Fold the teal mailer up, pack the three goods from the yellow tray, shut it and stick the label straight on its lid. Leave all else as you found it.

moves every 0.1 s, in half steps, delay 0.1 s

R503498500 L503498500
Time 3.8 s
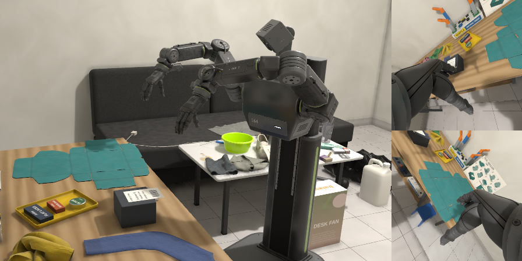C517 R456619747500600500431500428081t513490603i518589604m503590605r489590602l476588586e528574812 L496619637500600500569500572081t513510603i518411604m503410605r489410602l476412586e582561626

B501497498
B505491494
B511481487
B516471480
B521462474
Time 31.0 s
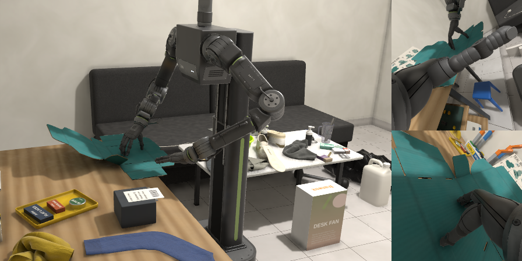C517 R436673716497600498443496418081t513488602i518589604m503590605r489590602l476588586e452629811 L487673662478596519581529449081t602499527i522379582m503371586r485379582l468396571e574600658

Rm501494502 L573580547502492510500m500499499e532536596
Rt504505501 L538586556503494511500e506552583
L511576572503496508500
L486552590503498506500
L470528605m500501501
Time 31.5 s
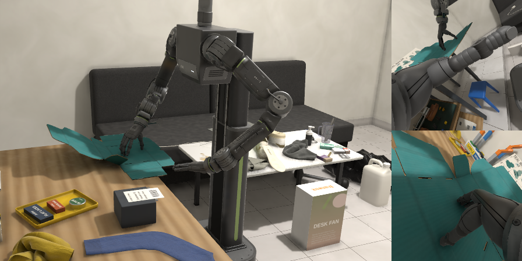C517 R437673716497600498443497418081t512488602i518589604m503590605r489590602l476588586e452629811 L501687673470594517581535453081t602499527i522379582m503370585r485379582l468396571e581606676

L462512614
L459502614
Rm501493502 L462488598500500497500e500502508
L467470578e504492487
L474448547498500496500r499501502
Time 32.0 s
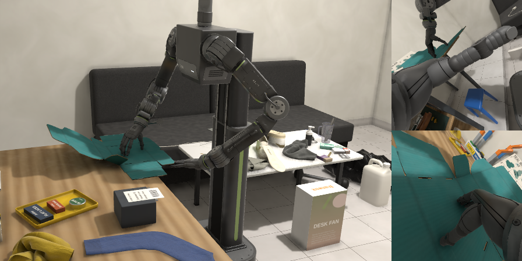C517 R437673716497600498443497418081t513488602i518589604m503591605r489590602l476588586e452629811 L494690695470594517582535454081t602499526i522379582m503371586r486379582l468396571e581610683

L480432519498500496500r499502503
Rm501492501 L473426497497500494500r500501502
L464428486m500499498r501497497
L452440476497500497500m500497495r502493492l498498496
Rm501492502 L447456466m500496493r502491489l497496495
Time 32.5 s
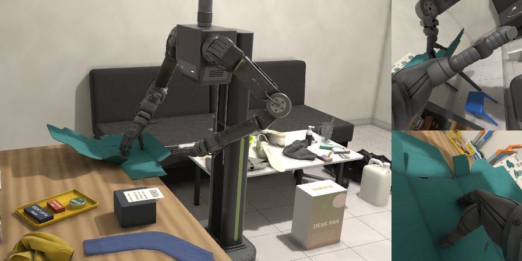C517 R437673716497600498443497418081t512488602i518589604m503590605r489590602l476588586e452629811 L490678698473595516583531453081t602499526i522379582m504372587r486383587l468398573e581604672

L461474448500502500500m500498498r501492490l496497495e480502468
L480488433m500500502r498495493l495497495
L488498427501504501500m500502503r492496493l495498495
L483502426501506501500r485497493
Rm501491502 L465502434500508500500m500501501r485496494l500500499
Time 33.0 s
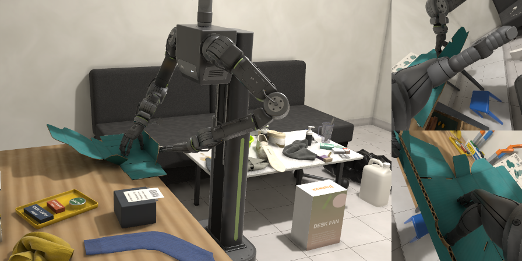C517 R437673716497600498443497418081t513488602i518589604m503591605r489590602l476588586e452629811 L485674688474595516582531451081t602499526i522379582m504371585r490378581l463395568e578604666

L449500443500510500500r486499498l504501503
L438498455500510500500m497498498r496504505l505502504
Rm501491503 L433498469500512500500m494496495r506503505
L434498489500512500500m495495494r510501504
Rm501491503 L448498504500510500500m497496495
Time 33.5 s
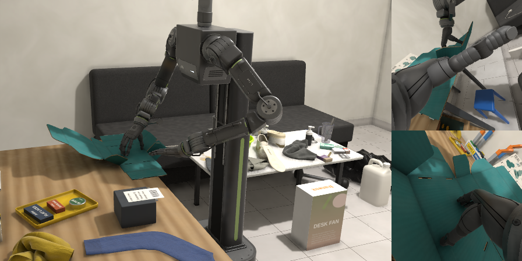C517 R436673716497600498443497418081t513488602i518589604m503590605r489590602l476588586e452629811 L475674679475595518578531445081t602499526i522379582m501371585r479378581l467396571e568609660

L492498488501500501500m501498497r504501501
L542500460503488503500i501498497m503502502
Rm501491502 L584500433505480507500i501495493m503501502r501500500
L598502424505478507500i502496493m502499499
L576500439503482506500i501500499m501499499
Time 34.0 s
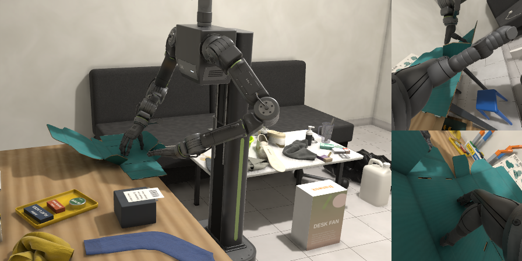C517 R436673716497600498443496418081t513488602i518589604m503590606r489590602l476588586e452629811 L477673674473594519578533447081t602499526i523378579m502371586r485379582l467397571e570607661

Li500503503
Li499503505
L504502496m500501501
hold
hold
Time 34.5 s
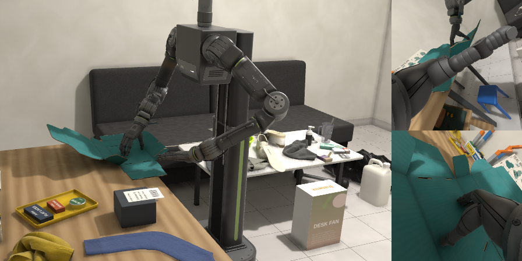C517 R436673716496600498443496418081t513488602i518589604m503590605r489590602l476588586e452629811 L486673667469593518581536454081t602499526i523379580m503370585r485378582l467397571e577604666

Rm501490501
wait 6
Rm501490502
hold
hold
Rm501490503
hold
hold
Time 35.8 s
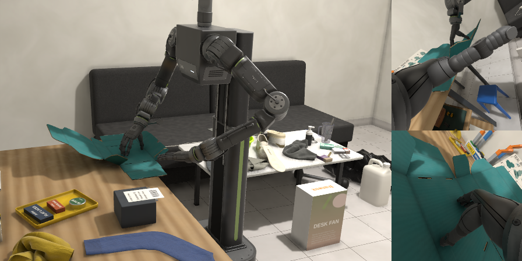C517 R436673716497600498443496418081t513488602i518589604m503590605r489590602l476588586e452629811 L486673667469593518581536454081t602499526i523379581m503371585r485378582l467397571e577604666

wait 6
Rm501490502
hold
hold
hold
hold
R499522504495502490500 L528532499503490506500
R497522506489502482500 L557564500505480512500
R496520507483502477500 L575592500507472517500
R498520509482500475500m501490502 L569600498507472517500
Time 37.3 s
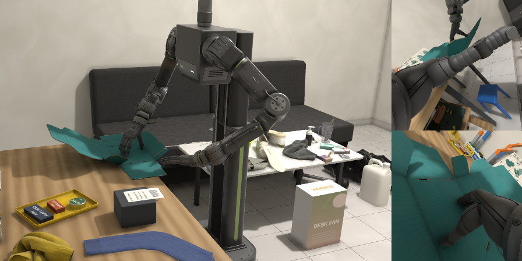C517 R436673716502600493443496418081t513488602i518589604m503590605r489590602l476588586e451629813 L493680667463591518583541461081t602499526i523379581m503371585r485378582l467397571e580609676

R496520507480500474500 L535592491505480512500
R497520506480500474500m501490501 L495576485503488508500
R497520506479502473500 L461546475e450540490
R497520506480502474500 L443516470e459524471
R502520504485502481500 L449474473500500497500e488496462
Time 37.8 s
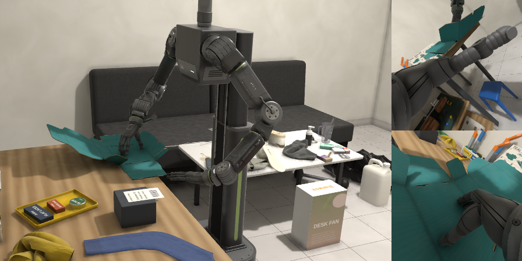C517 R436672716519596480442495418081t514488602i518589604m504590605r490590602l476588586e449626818 L492693663456588516583547470081t602499526i523379581m503371585r485378582l467397571e572618683

R503520503m500490502 L461438481498502496500e515472460
Rt502505501 L461416486498510496500
L453412490498518496500m501501500
Rt501505501m498492501 L437418495498528496500
L425426502497536494500
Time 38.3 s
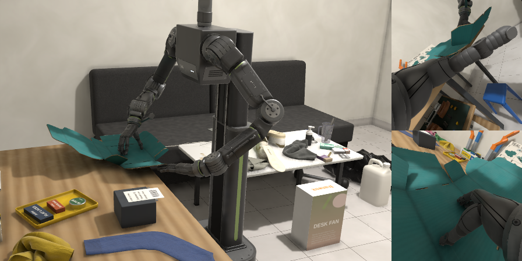C517 R436672716523595477442494419081t514488602i518589604m505588605r490590602l476588586e448625819 L485681661459590518582545465081t602499526i523380583m504372586r485378582l467397571e574614675

Rm498493501 L417438517497540492500i500496495m500499500
Rr499499501 L417450533495540490500i500495493
L421466552492536488500i500495493
Rm498494502 L424478566489532488500i500495493e431500443
L429486576487528485500i501495493
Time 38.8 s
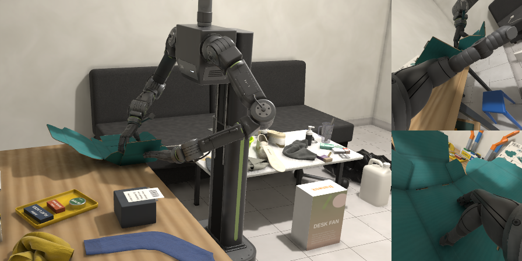C517 R436672716522595477442494419081t514488602i518589604m504588605r490591602l476588586e448625820 L470671666470593524573538443081t602499526i522378580m504371586r485378582l467397571e564610659

L435490581484524482500i503496493
Rm498495501 L443496581479520478500i502498496
L456500573476514476500i501500500m500498497
Rt501506501m497496501 L470500551481506480500i499502503m499495493
Rr499498500 L482500529i498504505m500495492
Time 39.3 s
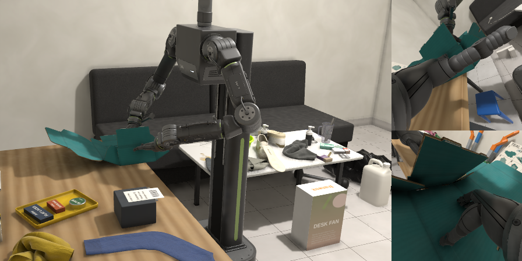C517 R436672716522595476442493419081t513488602i518589604m504588606r489591602l476588586e448625820 L459670682487598514568519429081t602499526i524374574m503370584r485378582l467397571e549613651

L492500512494500495500i498504506m501495492
Rm497497501r500498500 Li499501502m503498495
Lm504499499
Rm498497501 Li501500500m505501502
Li501500500m506505507
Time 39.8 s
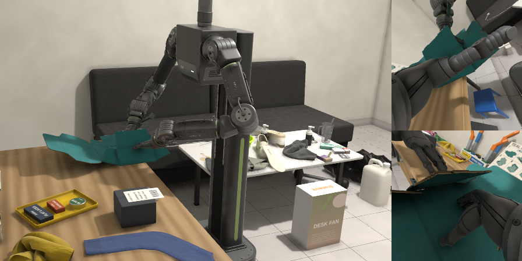C517 R436672716523595477442494419081t513488602i518589604m503588605r489590602l476588586e448625820 L458669683489599512568517429081t602499526i522379581m503370583r485378582l467397571e548613651

Rm498498501 Lm507506507
R501522501500502497500r501498500 Lm507506507
Li499500500m507506507
Rm498498501
Rr500499501
Rm498499501 Lm507504503
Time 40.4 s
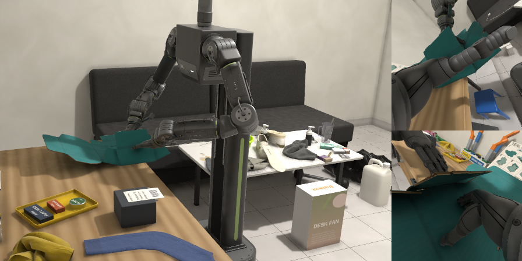C517 R436672716523594476442494419081t513488602i518589604m503589605r490589602l476588586e448625820 L458669683488599512569517429081t602499526i522379581m504372587r485378582l467397571e548613651

Lm507498497
Lm506495493
Rr499500501 Lm506496493
Lm506495492
Rm497500500 Lm505496493
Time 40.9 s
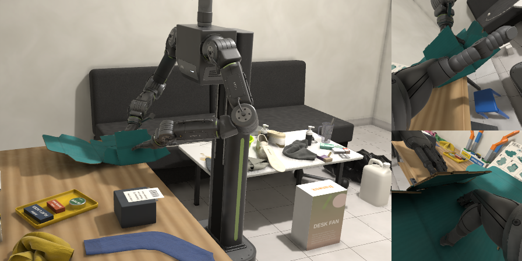C517 R436672716523594476442494419081t513489602i518589604m504589606r490590603l476588586e448625820 L458669683489599512569517429081t602499526i522379581m504370583r485378582l467397571e548613651

Lt499502506i500504504m504506505r501507506l502502503
Rr499500500 L511496475501500501500t489511533i496525521m499549523r504531520l509514514
L529490438507496507500t469515553i496528521m499554522r504529518
L545480403510492509500t445514558m500553515l505509508
Rm498500501r498499500 L547464389515488511500t425505542i499515507m500513502r501507503l501504503
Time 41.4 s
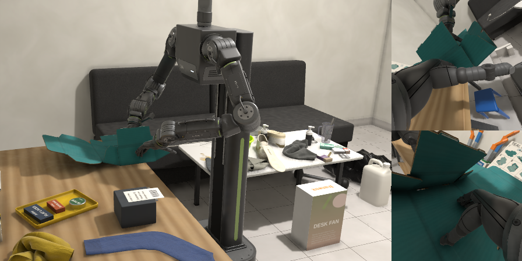C517 R436672716523594476442494419081t513489602i518589604m503590605r491590602l476588586e448625820 L461668676486598515569520431081t573514581i518405602m503422605r489407601l475409584e552609649

L537440393519488509500i499506503m500492501l501503502
Rr497499500 L525418404524488506500m500486500
Rm499500501 L513398414527490506500m500490500
Rt501505501 L507388420530490503500t494498500m500495499
L500390438527490497500t496499500i500498499
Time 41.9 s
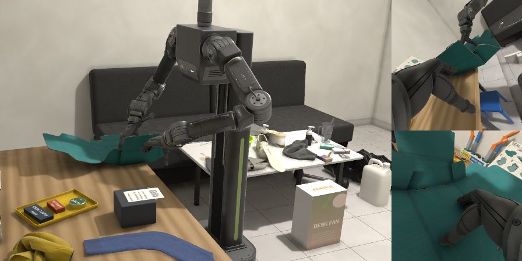C517 R436672716523594476442494419081t513489602i518589604m503590605r489590602l476588586e448625820 L466654660480594527573532440081t517511603i517413605m503411606r489410602l476412586e558600645

L492400458524492489500
L480416487517492475500
L469432513511492464500
Rm500500501 L463446532505490456500
L461452540503490452500
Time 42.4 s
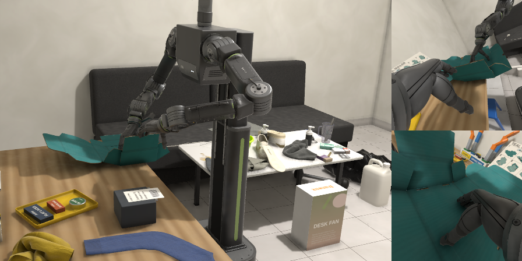C517 R436672716523594476442494419081t513489602i518589604m503589605r489590602l476588586e448625820 L463636656493592538582527449081t513510603i517415605m503410605r489410602l476412586e555588637

L457460547502488453500
L453466555498488458500
R504518498507500507500r499498501 L448482572491486468500
R506514497516500518500t500505501 L441498589486482479500
R507508495524500527500 L434514602480480490500
